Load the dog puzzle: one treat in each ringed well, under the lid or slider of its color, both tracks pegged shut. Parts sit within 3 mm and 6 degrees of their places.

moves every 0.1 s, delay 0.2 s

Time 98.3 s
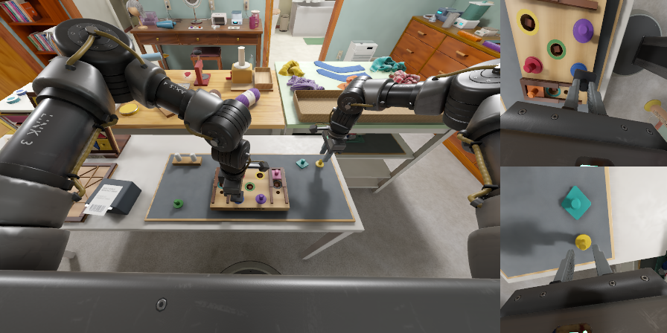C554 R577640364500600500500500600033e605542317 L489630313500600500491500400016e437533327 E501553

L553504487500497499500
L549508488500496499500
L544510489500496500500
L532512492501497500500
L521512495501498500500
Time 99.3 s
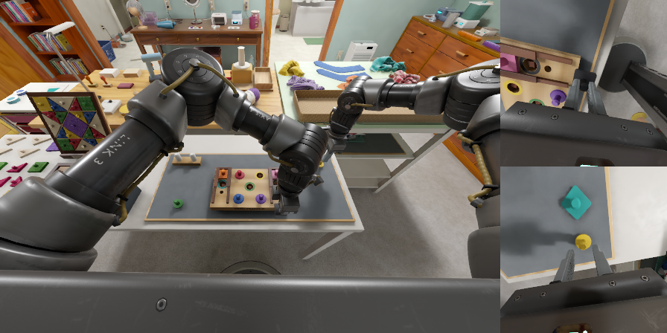C554 R577640364500600500500500600033e605542317 L525637305500600500500500400016e473541319 E501553

R500508500 L500505500
R500516499 L500511501
R500520499 L500512501
R500516500 L500508501
R500511500 L500504503
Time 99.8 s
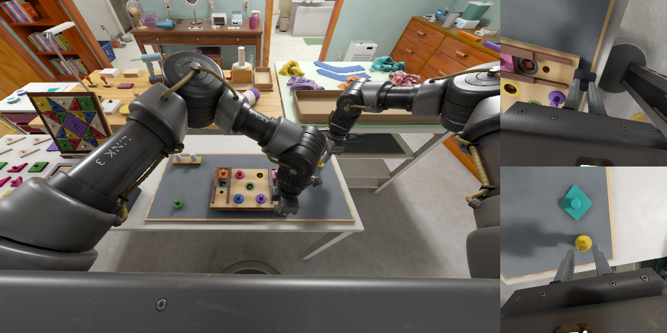C554 R577643364500600500500500600033e605544318 L525639305500600500501500400016e473543320 E501553

R499506500500500500477 L500501506
L500501513
L500501519
L500500526
L500500530e497496501
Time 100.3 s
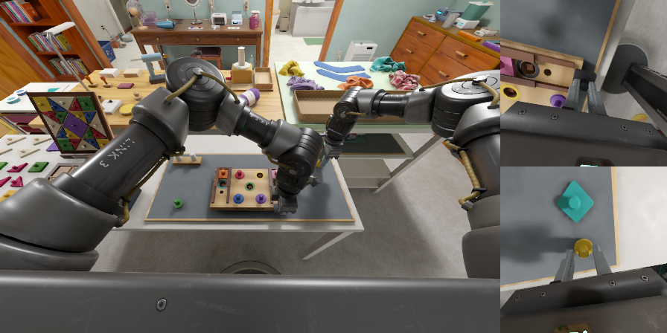C554 R577648364500600500500500600026e604548318 L525641307500600500501500400016e472544320 E501553

L500499532
R500500500500500500493 L500500532
L500500532
L500500530
L500500526
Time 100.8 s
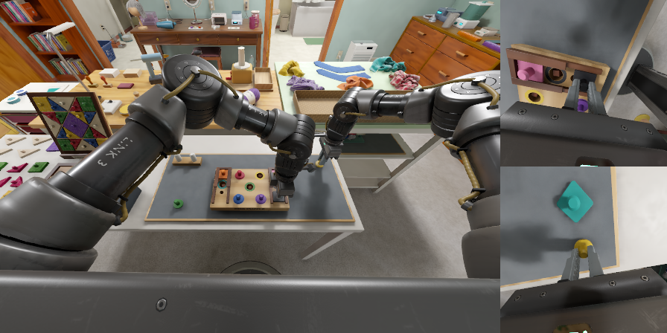C554 R577649364500600500500500600016e604548318 L525641321500600500501500400016e471544321 E501553

L500500520
L499500513
L500500508
hold
hold
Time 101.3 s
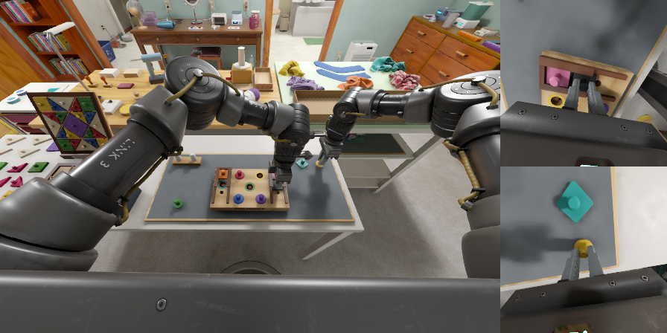C554 R577649364500600500500500600016e604548318 L525641332500600500501500400016e471544320 E501553

hold
L500500500500500500510
hold
hold
hold
R500499500 L499498500
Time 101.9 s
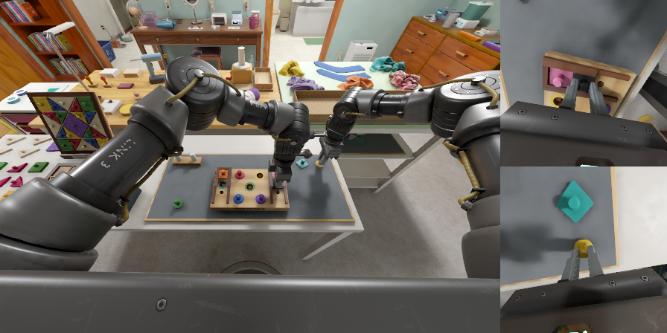C554 R577649364500600500500500600016e604548318 L525641333500600500501500400026e471544320 E501553

R500494500 L499491500
R499486499 L497483499
R494475498 L484482496
R486467496 L468487493500500500507e468484510
R476466493 L453493491e456487513
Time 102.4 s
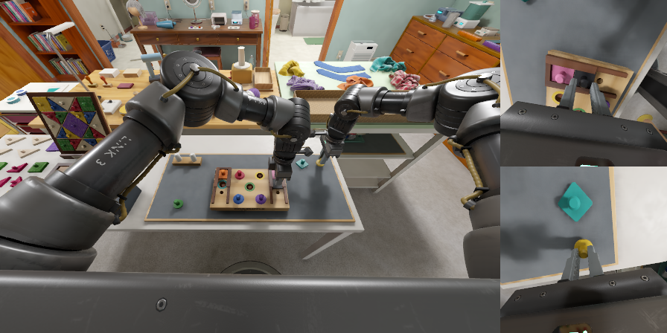C554 R577646364500600500500500600016e604546318 L524637333500600500501500400026e470542320 E501553

R468472491 L446497490e449491513
R463479490 L443498490e446493511
R461485489 L443499489e447494508
R459489488 L443500489e447494505
R459493488 L443500489
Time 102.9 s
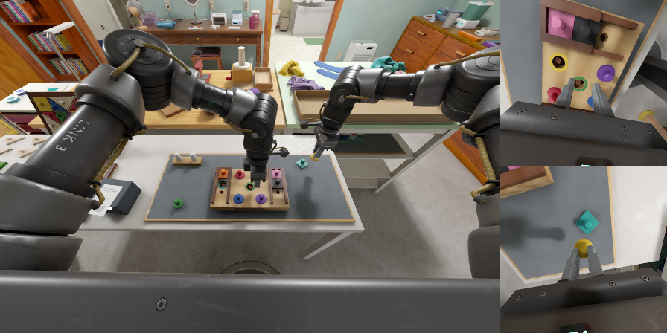C554 R564632360500600500500500600016e602538318 L501634329500600500501500400033e450536326 E501553

R458497488 L443500489
R458499488e475498508 L444500489
R458500488 L444500489
R458500488 L443500489
R458500488 L443500489e447496487
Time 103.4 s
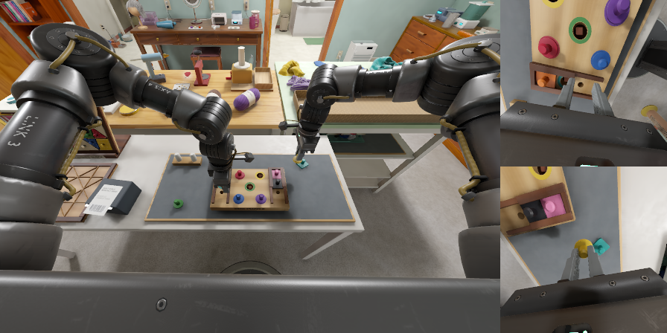C554 R544630354500600500500500600016e591536322 L474634323500600500501500400033e424534327 E501553

R457501488 L443500489
R457503487 L443501489
R458505487 L445504490
R459506488 L449507490
R461508489 L455509491
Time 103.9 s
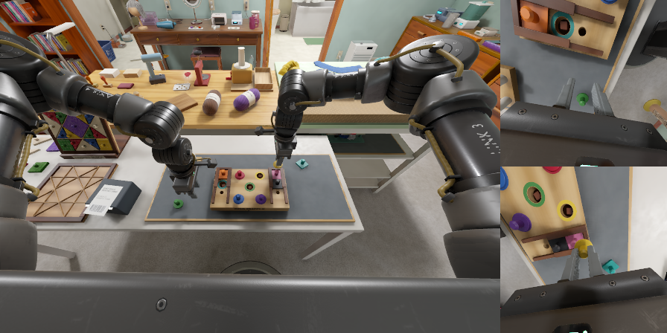C554 R524631348500600500500500600016e576537325 L446635318500600500501500400033e397534320 E501553

R469510491 L466511493e470507482
R478511494e479507501 L477511496
R489509497e487502500 L489508498
R496505499e494502500 L497504500
R500502500 L499502500
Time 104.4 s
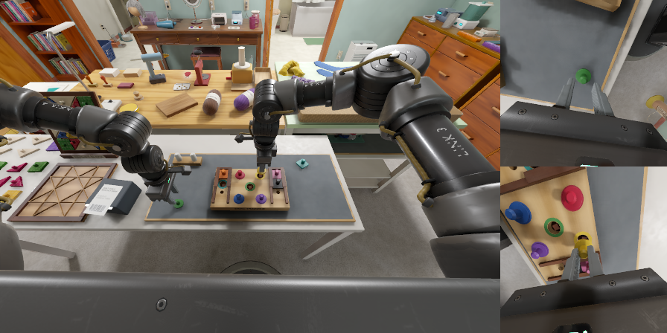C554 R509635344500600500500500600016e563541327 L429640315500600500501500400033e379537310 E501553

L500501500
L500500500500501500500
hold
hold
hold
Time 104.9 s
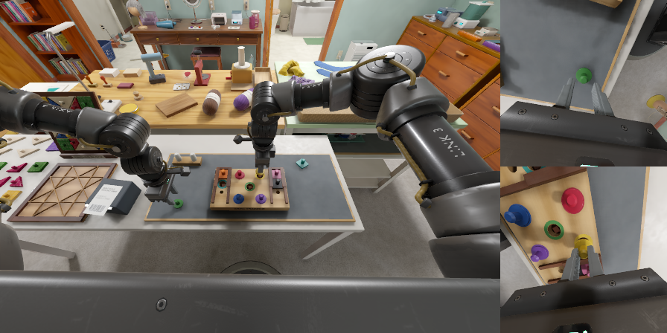C554 R508635344500600500500500600016e561542327 L429640315500600500500500400033e377538309 E501553

R501507499 L500508499e500512501
R500513499 L500516499e497521501
R500514500 L500520499e497525501
R500510501 L500517501500499500500
R500507500 L500511500
R500506499 L501506500500500500477
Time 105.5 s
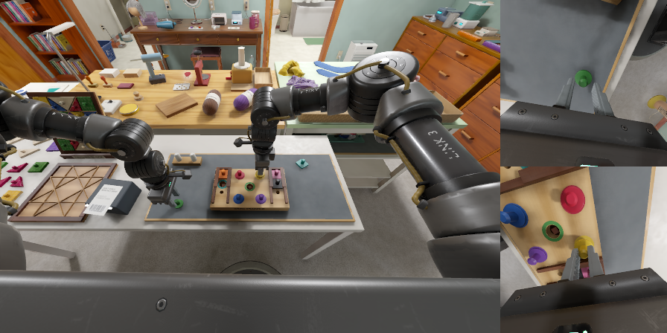C554 R508639344500600500500500600016e561544327 L428645315500600500500500400033e377544310 E501553

R500505499
R500503500 L500501500
R500502500
hold
hold
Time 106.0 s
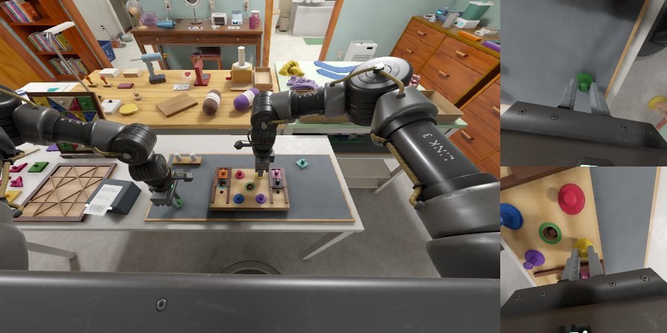C554 R508642344500600500500500600016e560546327 L429648315500600500500500400018e377547310 E501553

hold
L500500500500500500493
hold
hold
R500500500
hold
hold
hold
R500500500500500500510
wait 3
R500497500 L500498500
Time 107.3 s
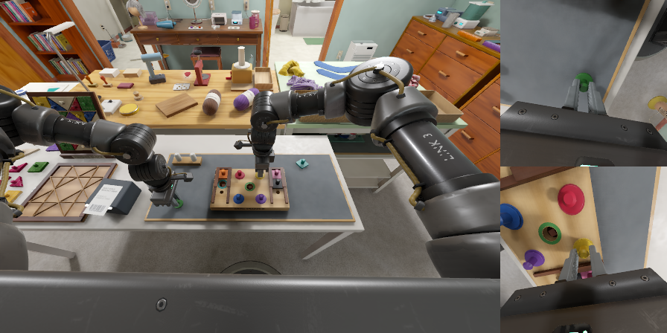C554 R508642344500600500500500600026e560546327 L428648315500600500500500400016e377547310 E501553

R500489500 L500492499
R505482502500499500500 L504484500
R516481506500495500500 L512474502
R527486510500491500507 L524471505
R534492514500489500500 L538473509
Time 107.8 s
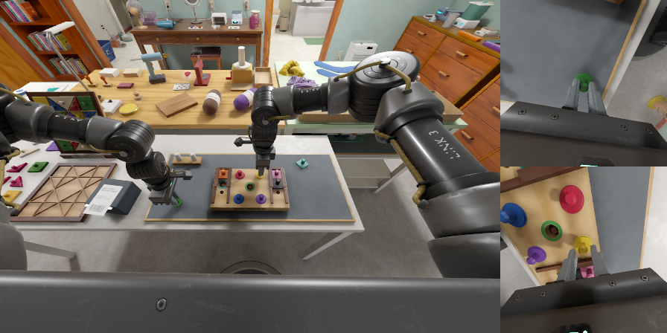C554 R509638344500600500499500600026e562544327 L429644315500600500500500400016e377545310 E501553

R536496515500489500500 L548480511
R536498515500489500500 L552487512e551487524
R535499514500489500500 L553492512e553489522
R535500514500489500500 L553496512
R535500515500489500500 L554499512
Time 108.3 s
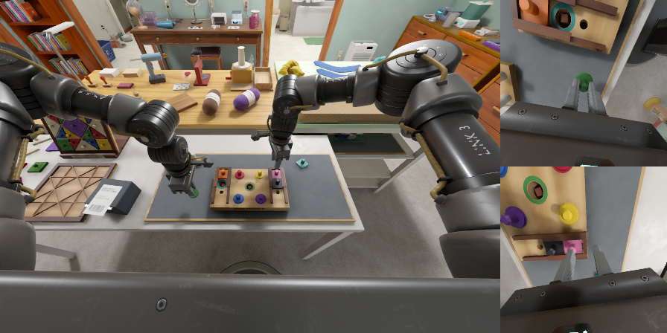C554 R525634351500600500481500598033e573539326 L449634319500600500500500400016e393536318 E501553

R536501515500489500500e518494496 L554501512
R535502515501489500500 L555500513
R535503514501489500500 L554500512
R535506513500489500500 L552501511
R534508514500489499500 L549502511
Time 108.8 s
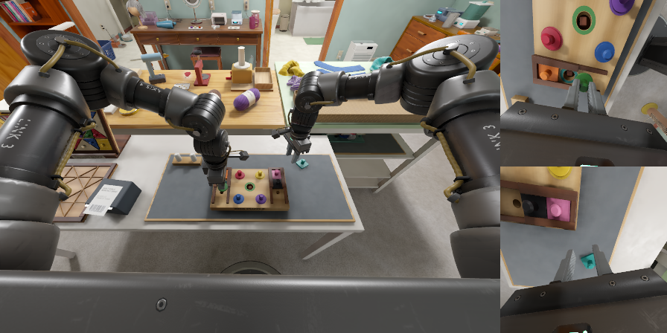C554 R542635358500600500463500593033e584537324 L475634326500600499500499400016e419536326 E501553

R531510513500489499500 L542503510
R524512510500490500500 L532504508e532503499
R515511507500493500500 L521503505
R507508503500496500500 L511502502
R502504501 L504502501
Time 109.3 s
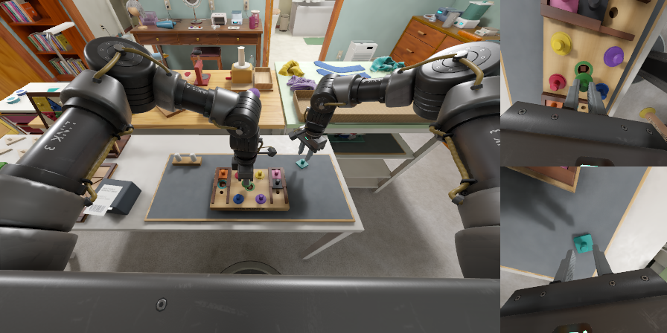C554 R556640364500600499447500585033e590539322 L495635330500600499500499400016e440539327 E501553

R500501500
hold
hold
R501507500501499500500 L500506499
R502515501e501515501 L500512499
R503519501e502519501 L500514500
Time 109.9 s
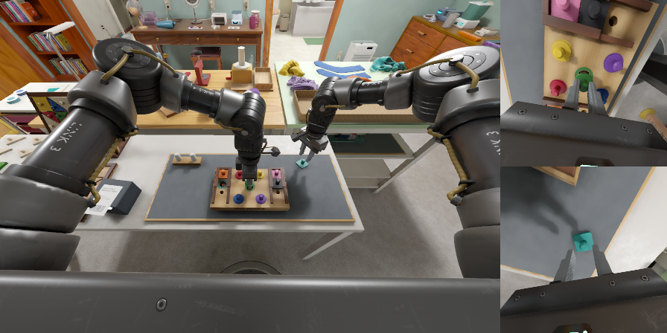C554 R557641365500600500445500584033e590541323 L497636331500600500500500400016e443539327 E501553

R502517501 L501510501
R500511500500499500500 L501507500
R499506499500499500476 L500505499
L499504499
L499503500
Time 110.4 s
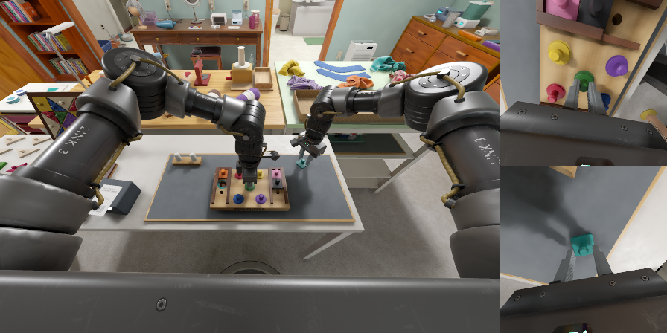C554 R558648365500600500444500583033e591547323 L498641331500600500500500400016e443543328 E501553

hold
L500501500
hold
hold
hold
hold
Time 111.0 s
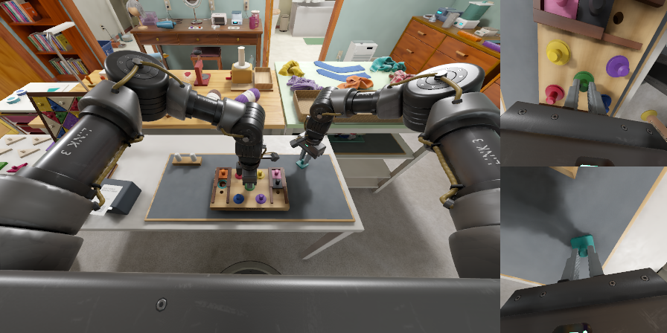C554 R558649365500600500444500583016e591547323 L498642331500600500500500400016e444544328 E501553

L500501500500500500510
hold
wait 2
R500497500 L500495500
R500491500 L500486500
R497480498500502500500 L493479503
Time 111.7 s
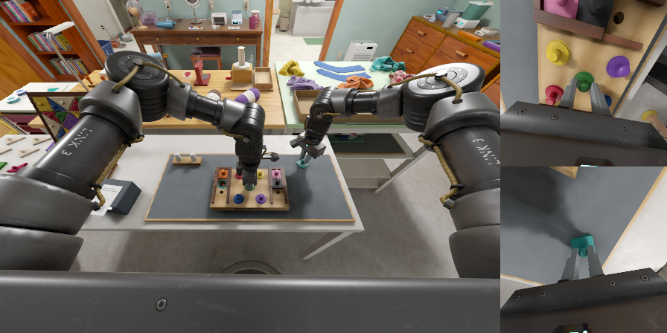C554 R558649365500600500444500583016e591547323 L498642331500600500500500400026e444544328 E501553

R492469494500505500500 L480479508
R481464487500507500500 L468485513500500500510
R468466479500508500500 L461490517e467487499
R458473472500508500500 L459494518
R453480468499508500500 L460496519
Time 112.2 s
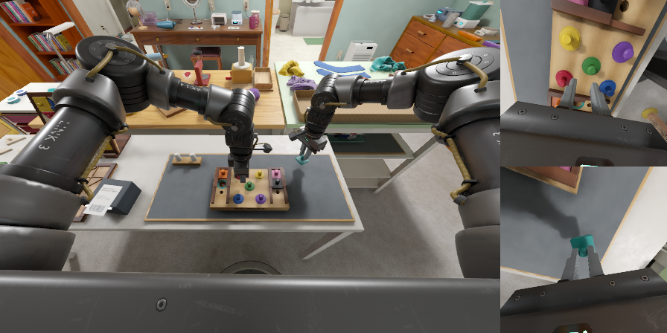C554 R553637362500600501449499586016e592541322 L489634334500600500500500400030e436539328 E501553

R451489466499508500500 L460498518
R450495466499508500500e470498507 L461499518
R450499466500508500500e466501507 L460500518
R449500465500508500500e464500506 L459500518
R449500465500508500500 L459500518
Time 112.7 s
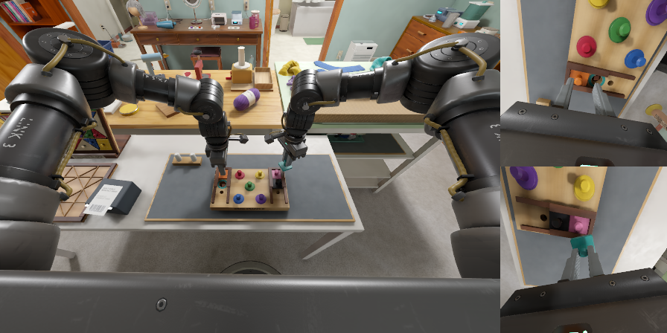C554 R531630346500600500461500592016e584536324 L470633343500600500500500400036e420536326 E501553

R449500466499508500500e457499504 L460499518
R450500466499508500500e453493501 L461499518
R450501466500508501500e452495499 L461500518
R451500465500508500500 L460500518
R449500465500509501500 L460500518
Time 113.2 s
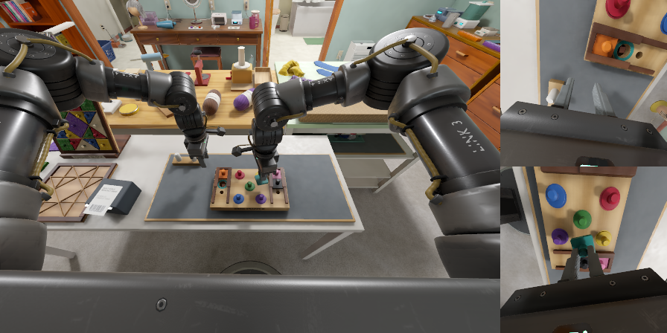C554 R507630330501600500474500597016e564535326 L451633352500600500500500400036e406535323 E501553

R450501466500508500500 L460500518
R450504466500508500500 L460501518e484499493
R453507468500508500500 L460501518e487498494
R458510472500508501500 L461502518e488502495
R467512478500508501500 L465502516e488508496
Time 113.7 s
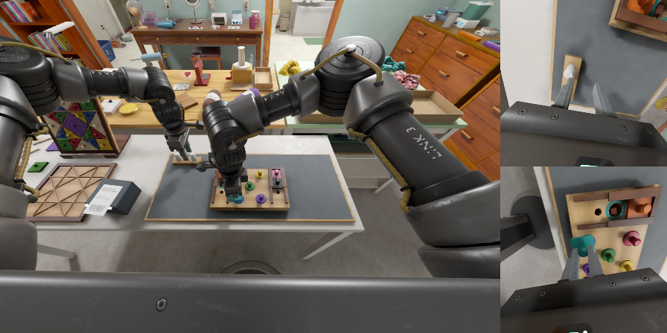C554 R483631313501600500488500599016e540537323 L431633360500600500500500400036e396535319 E501553

R478513484500507501500 L473503512e490510497
R488511491500505500500 L482503508e495508499
R495508496500503500500 L491503505e498505500
L497502502
hold
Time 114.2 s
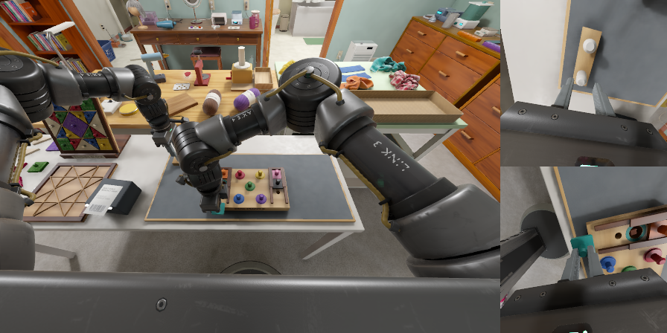C554 R470637305500600500499500600016e525544319 L418634366500600500500500400036e391538318 E501553

hold
R500500500
hold
R500501500 L500501500
R502506500 L500508500
R503510500 L500516500
R502511500 L500520500
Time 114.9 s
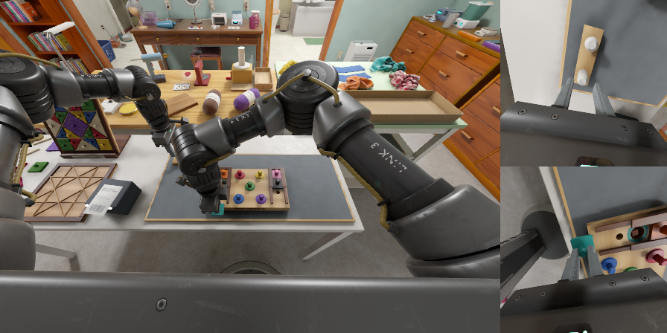C554 R470637305500600500500500600016e524545318 L417635367500600500500500400036e391539318 E501553

R501508500 L500518501
R500504503 L500513500
R500501507 L500507500500500500479
R500501514 L500503500
R500501520
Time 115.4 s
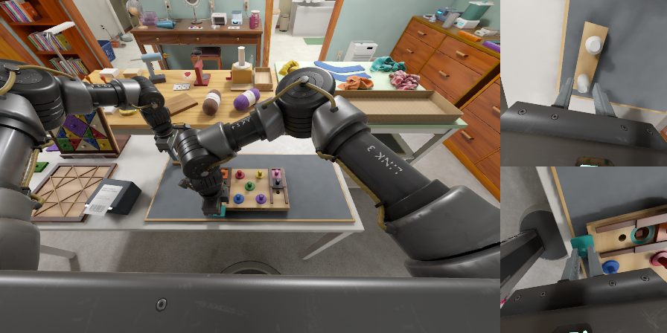C554 R471641305500600500499500600016e524547319 L417643367500600500500500400036e392544319 E501553

R501501526
R501501530
R501501532
R500501532e500496500 L500500500500500500492
R500500532
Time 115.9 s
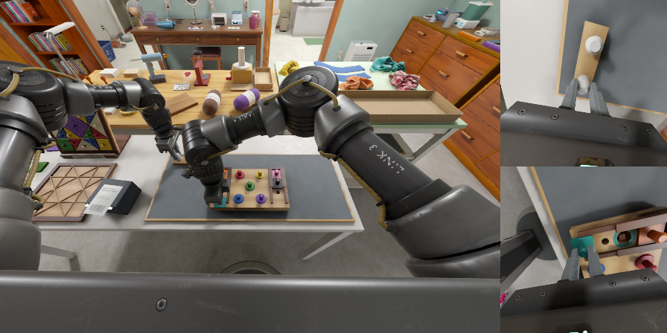C554 R471641315500600500500500600016e526547319 L417643367500600500500500400022e392545319 E501553

R500500531
R500500526
R500500520
R500500513
R500500508
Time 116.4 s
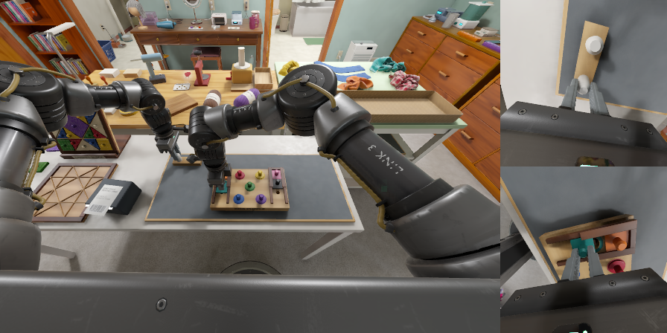C554 R471642329500600500500500600016e525547319 L417644367500600500500500400022e392545319 E501553

hold
hold
hold
R500500500500500500510
hold
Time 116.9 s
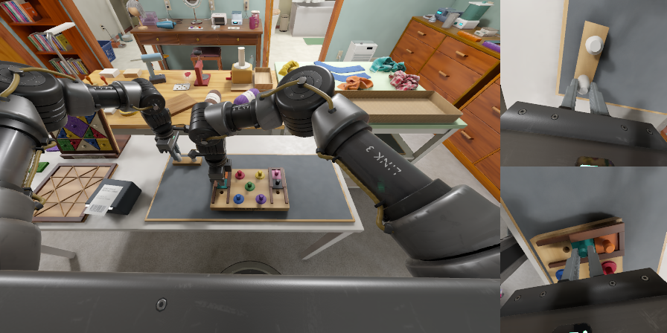C554 R471642333500600500500500600016e524547319 L417644367500600500500500400022e392545319 E501553

hold
hold
R500499500
R500491500 L500496500
R501481500 L500491500
R506469500 L500484500
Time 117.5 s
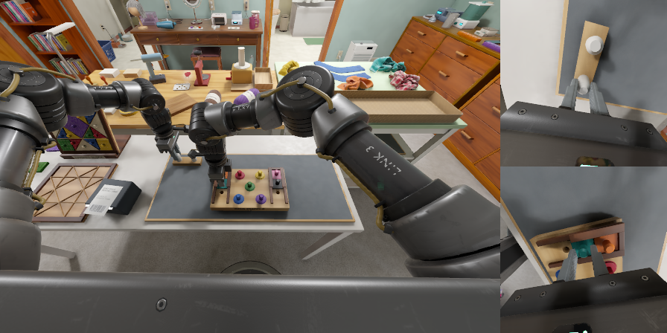C554 R471641333500600500499500600026e524547319 L417644367500600500500500400022e392545319 E501553

R513462499500500500540 L502480498
R525461499500500500540 L507474495
R538464499500500500540e541469508 L513471489
R548471500500500500530e549471508 L521472484
R553479500e551471505 L525478479
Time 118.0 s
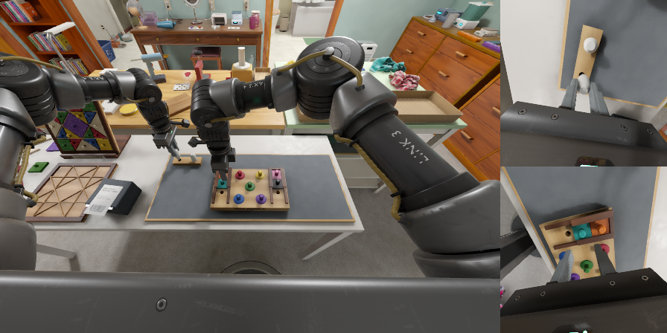C554 R477626333500600501499499600048e531537320 L418635366500600500500500400022e391540318 E501553

R556488500e553479504 L529484477
R557495500e552485502 L529489476
R557499499 L531493475
R558499500 L531495475e509493503
R558500499 L532497475
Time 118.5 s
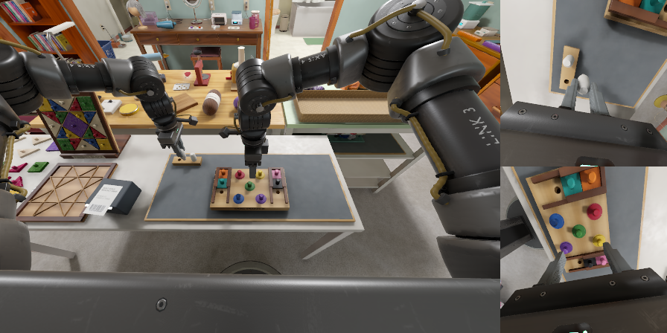C554 R503618333500600501499499600070e556525323 L431626356500600500500500400022e390533316 E501553

R557500500 L532499474
R558500499 L532500474
R557500500 L531501474
R558500500e551498484 L531501474
R558500500e550497481 L531502474
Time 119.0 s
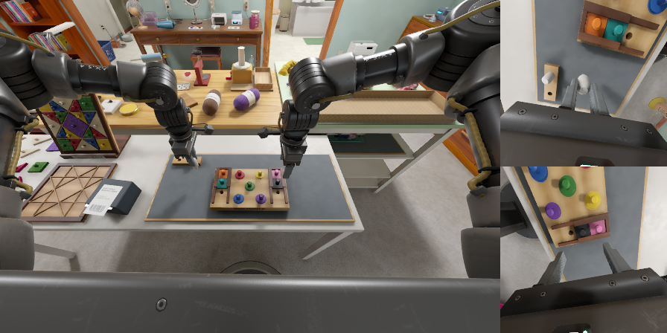C554 R531618333500600501499499600070e582524321 L446625344500600500500500400022e395532318 E501553

R557500499e548499479 L532503475
R556501499e547502477 L531504475500500500500
R552502500e542503477 L531507475
R547503500e536504479 L529509476
R536503500e528504483 L523511481
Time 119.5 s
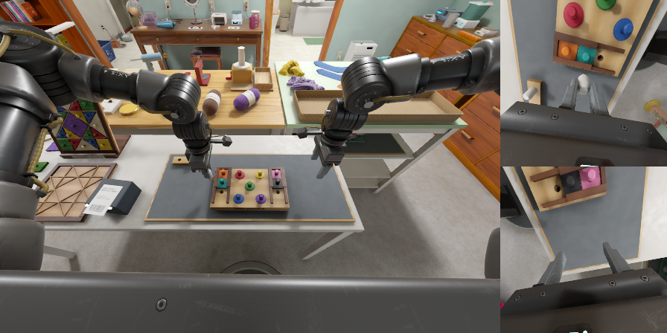C554 R558618333500600500499500600070e607523312 L461626331500600500500500400022e405532322 E501553

R526503500e518503488 L516511487
R513503500 L508509493
R506502500 L503506497
L500503499
hold
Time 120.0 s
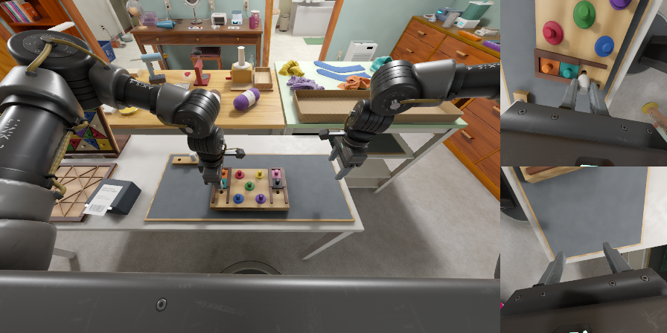C554 R572620333500600500499500600070e619525304 L470631324500600500500500400022e415536326 E501553

hold
L500506500
L500513500
L500514500
L499510500
L499507500
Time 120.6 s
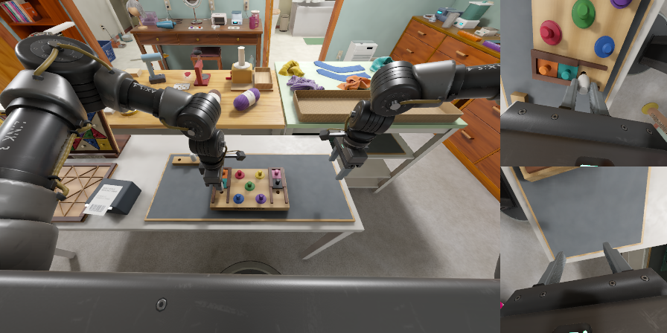C554 R572620333500600500499500600070e620525304 L470634324500600500500500400022e416539326 E501553

L500507500
L500508500
L500509500e501504501
L500508500e500503501
L500505500e502502500
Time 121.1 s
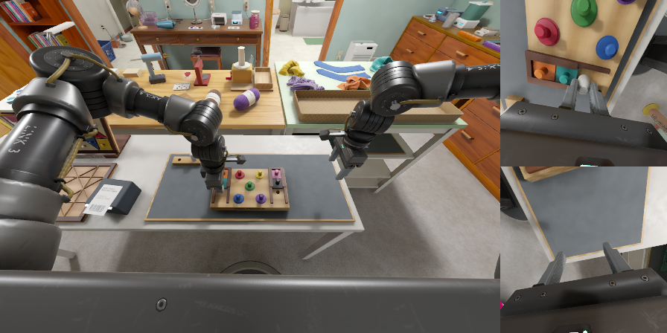C554 R572620333500600500499500600070e620525304 L470638324500600500500500400022e416542327 E501553

hold
hold
L500501500
hold
hold
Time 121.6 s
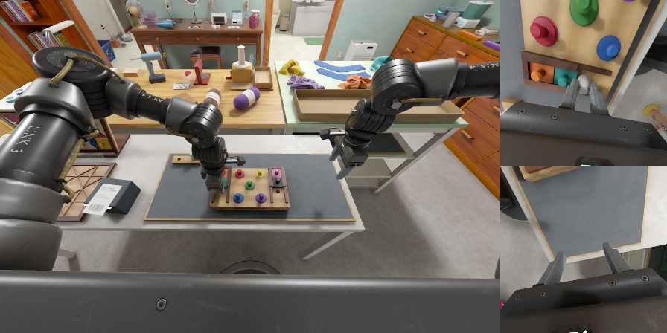C554 R572619333500600500499500600070e620525304 L470639324500600500500500400022e417542327 E501553

L500501500500500500510
L500501500500500500506
hold
hold
L500497499
L500492499
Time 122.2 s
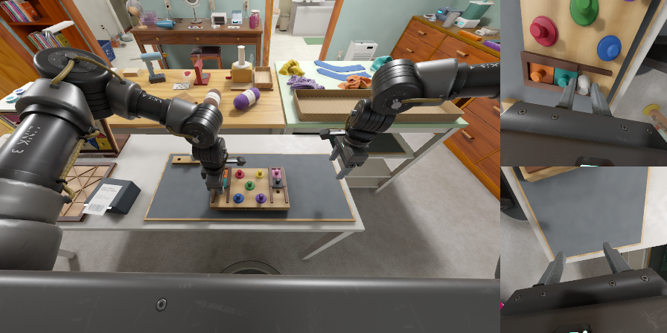C554 R572619333500600500499500600070e620525304 L470640324500600500500500400028e417542327 E501553

L500487500
L500482500
L494482507
L484486519
L473492532500500500509
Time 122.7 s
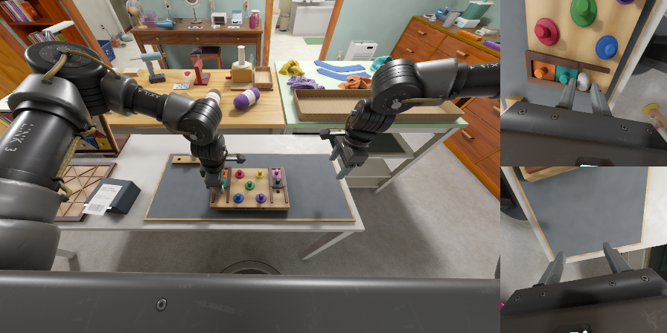C554 R572619333500600500499500600070e620525304 L470635324500600500500500400028e416539326 E501553

L466496540
L463498543e475496493
L462499545e478495493
L462499546
L462501546
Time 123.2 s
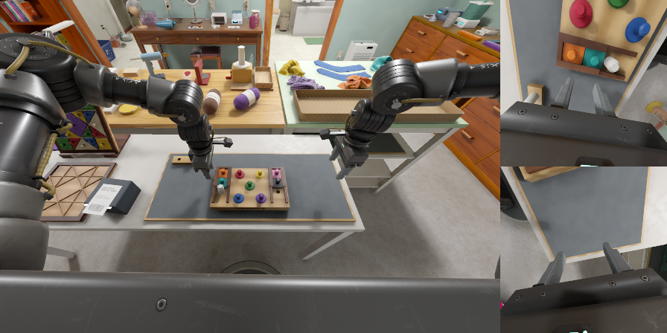C554 R572619333500600500499500600070e620525304 L458632339500600500500500400037e405536323 E501553

L464501543
L467503539
L474504531
L481505524
L488505515
